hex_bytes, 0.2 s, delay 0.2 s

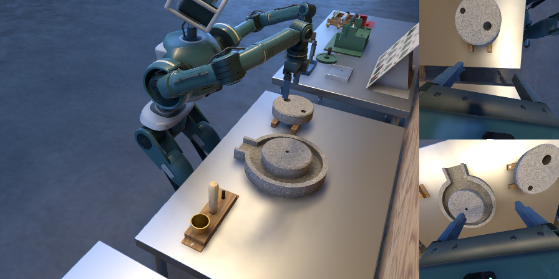R 299 617 1112, 0 100 0, 48 0 88, 110. L 413 677 1497, -11 93 -35, -75 15 64, 110. Base. Camera 887, 0 61 79, 100 -1 0

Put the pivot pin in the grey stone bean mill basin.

8008008008008008000008637BF80C7EB7DB799000800800800
